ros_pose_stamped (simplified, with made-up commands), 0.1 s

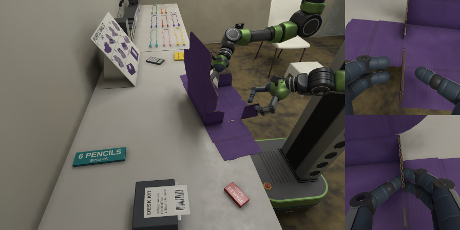R 570 -116 62, 70 11 -70, 16 -99 1, 0, tips 0 -6 144, 12 7 146, -12 8 146. L 409 103 69, 82 13 -56, 17 -99 1, 34, tips 0 26 129, 12 -25 130, -12 -25 131. Base. Camera 754 655 571, -4 -73 -68, -100 8 -3
right_pose: {position: {x: 0.5699, y: -0.1161, z: 0.0622}, orientation: {x: -0.920, y: -0.075, z: -0.384, w: 0.028}}
right_gripper: {position: 0.0000}
right_thumb: {thumb_x: 0.0000, thumb_y: -0.0062, thumb_z: 0.1440}
right_index: {index_x: 0.0115, index_y: 0.0075, index_z: 0.1460}
right_middle: {middle_x: -0.0115, middle_y: 0.0076, middle_z: 0.1458}
left_pose: {position: {x: 0.4088, y: 0.1028, z: 0.0686}, orientation: {x: -0.879, y: -0.076, z: -0.470, w: 0.036}}
left_gripper: {position: 0.0336}
left_thumb: {thumb_x: 0.0000, thumb_y: 0.0259, thumb_z: 0.1295}
left_index: {index_x: 0.0115, index_y: -0.0248, index_z: 0.1302}
left_middle: {middle_x: -0.0115, middle_y: -0.0249, middle_z: 0.1308}
base: {forward: 0.0000, left: 0.0000, turn_left: 0.000}

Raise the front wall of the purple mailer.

right_pose: {position: {x: 0.5698, y: -0.1157, z: 0.0612}, orientation: {x: -0.920, y: -0.076, z: -0.383, w: 0.028}}
right_thumb: {thumb_x: 0.0000, thumb_y: 0.0178, thumb_z: 0.1291}
right_index: {index_x: 0.0115, index_y: -0.0129, index_z: 0.1353}
right_middle: {middle_x: -0.0115, middle_y: -0.0130, middle_z: 0.1351}
left_pose: {position: {x: 0.4098, y: 0.1028, z: 0.0678}, orientation: {x: -0.879, y: -0.076, z: -0.470, w: 0.035}}
left_gripper: {position: 0.0337}
left_thumb: {thumb_x: 0.0000, thumb_y: 0.0254, thumb_z: 0.1290}
left_index: {index_x: 0.0115, index_y: -0.0249, index_z: 0.1301}
left_middle: {middle_x: -0.0115, middle_y: -0.0250, middle_z: 0.1308}
base: {forward: -0.0001, left: 0.0000, turn_left: 0.000}
